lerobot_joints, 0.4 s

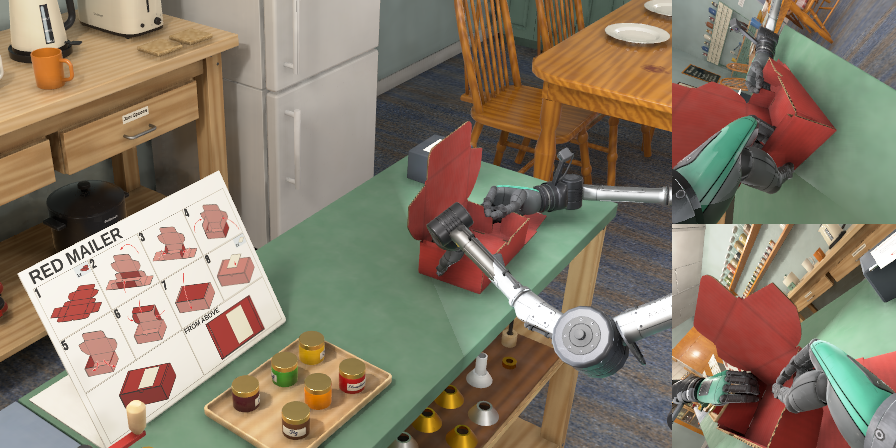R joints 37 34 -35 71 138 -38 -11, 610 -103 885, -1 100 -7, 100 2 2, 0, tips 18 39 123, 17 51 124, 6 44 70, -10 40 62, -22 39 57. L joints 54 25 -38 74 74 -67 -75, 621 85 849, 38 -8 -92, 1 100 -8, 12, tips 14 -36 122, 21 -62 124, 4 -62 124, -12 -61 121, -27 -63 109. Torso joints 233. Base. Camera 7 1441 1805, 47 -73 -50, -84 -55 1
{"right_j1.pos": 37.0, "right_j2.pos": 33.8, "right_j3.pos": -34.9, "right_j4.pos": 71.3, "right_j5.pos": 137.6, "right_j6.pos": -37.9, "right_j7.pos": -11.3, "right_grip.pos": 0, "right_thumb_x.pos": 18.4, "right_thumb_y.pos": 38.6, "right_thumb_z.pos": 123.2, "right_index_x.pos": 17.1, "right_index_y.pos": 51.2, "right_index_z.pos": 123.8, "right_middle_x.pos": 6.4, "right_middle_y.pos": 43.7, "right_middle_z.pos": 70.4, "right_ring_x.pos": -10.3, "right_ring_y.pos": 40.4, "right_ring_z.pos": 62.3, "right_little_x.pos": -21.7, "right_little_y.pos": 39.5, "right_little_z.pos": 56.6, "left_j1.pos": 53.9, "left_j2.pos": 24.6, "left_j3.pos": -37.6, "left_j4.pos": 74.3, "left_j5.pos": 74.2, "left_j6.pos": -66.8, "left_j7.pos": -75.0, "left_grip.pos": 12, "left_thumb_x.pos": 14.4, "left_thumb_y.pos": -35.8, "left_thumb_z.pos": 122.3, "left_index_x.pos": 20.5, "left_index_y.pos": -62.4, "left_index_z.pos": 124.3, "left_middle_x.pos": 3.7, "left_middle_y.pos": -62.3, "left_middle_z.pos": 124.4, "left_ring_x.pos": -12.4, "left_ring_y.pos": -61.4, "left_ring_z.pos": 120.9, "left_little_x.pos": -27.3, "left_little_y.pos": -62.5, "left_little_z.pos": 109.3, "t1.pos": 233.1, "forward.pos": 0.0, "left.pos": 0.0, "turn_left.pos": 0.0}

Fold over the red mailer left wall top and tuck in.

{"right_j1.pos": 36.7, "right_j2.pos": 33.1, "right_j3.pos": -34.7, "right_j4.pos": 70.2, "right_j5.pos": 137.8, "right_j6.pos": -38.4, "right_j7.pos": -11.9, "right_grip.pos": 0, "right_thumb_x.pos": 15.4, "right_thumb_y.pos": 36.6, "right_thumb_z.pos": 123.3, "right_index_x.pos": 16.1, "right_index_y.pos": 55.2, "right_index_z.pos": 124.8, "right_middle_x.pos": 6.4, "right_middle_y.pos": 43.5, "right_middle_z.pos": 70.2, "right_ring_x.pos": -10.5, "right_ring_y.pos": 40.5, "right_ring_z.pos": 62.1, "right_little_x.pos": -21.4, "right_little_y.pos": 39.4, "right_little_z.pos": 56.6, "left_j1.pos": 48.4, "left_j2.pos": 27.6, "left_j3.pos": -36.5, "left_j4.pos": 82.2, "left_j5.pos": 71.4, "left_j6.pos": -59.2, "left_j7.pos": -77.5, "left_grip.pos": 0, "left_thumb_x.pos": 19.5, "left_thumb_y.pos": -59.6, "left_thumb_z.pos": 112.1, "left_index_x.pos": 20.0, "left_index_y.pos": -49.9, "left_index_z.pos": 120.1, "left_middle_x.pos": 4.1, "left_middle_y.pos": -55.1, "left_middle_z.pos": 121.3, "left_ring_x.pos": -12.2, "left_ring_y.pos": -57.4, "left_ring_z.pos": 119.4, "left_little_x.pos": -27.4, "left_little_y.pos": -62.9, "left_little_z.pos": 109.3, "t1.pos": 232.7, "forward.pos": 0.0, "left.pos": -0.1, "turn_left.pos": 0.0}
